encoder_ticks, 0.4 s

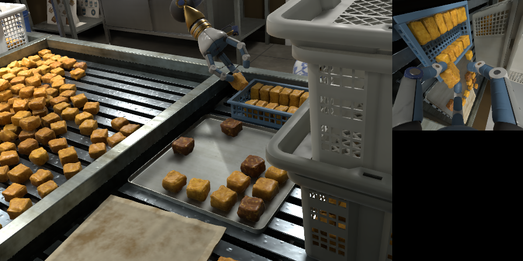R joints 81 43 51 101 20 73 -82, 443 -131 119, 19 80 -57, 69 30 65, 46, tips 0 -32 146, 25 14 146, -27 17 146. Torso joints 388. Base. Camera 1372 419 590, -68 -52 -51, -56 82 -10
2970,2534,2627,3191,2277,2873,1115,46,0,-32,146,25,14,146,-27,17,146,388,0,0,2048

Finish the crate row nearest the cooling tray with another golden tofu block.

2982,2347,2646,3332,2280,2687,1140,41,0,-30,146,24,14,146,-24,13,146,388,0,0,2048
